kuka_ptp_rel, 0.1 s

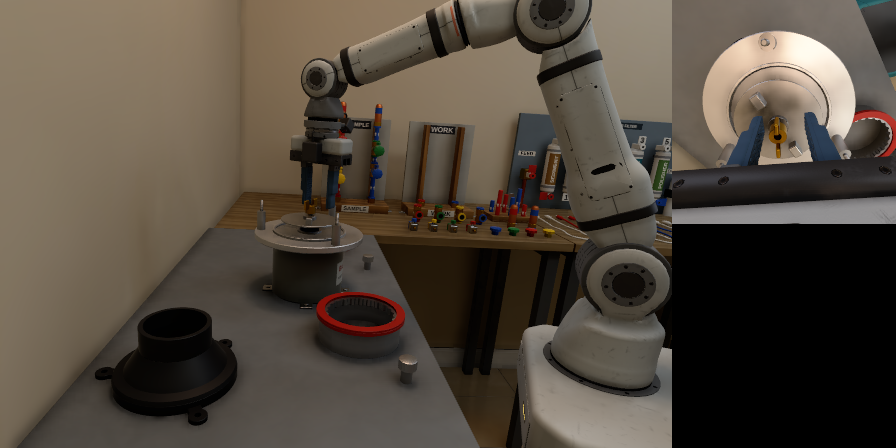R joints 3 18 94 0 68 94, 578 -28 1006, 0 0 -100, -99 13 0, 42. Torso joints 393. Camera 268 748 1175, 32 -91 -25, -94 -34 6

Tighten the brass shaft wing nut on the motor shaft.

PTP_REL {A1 -0.12, A2 -1.53, A3 1.99, A4 0.03, A5 -0.48, A6 -2.44}
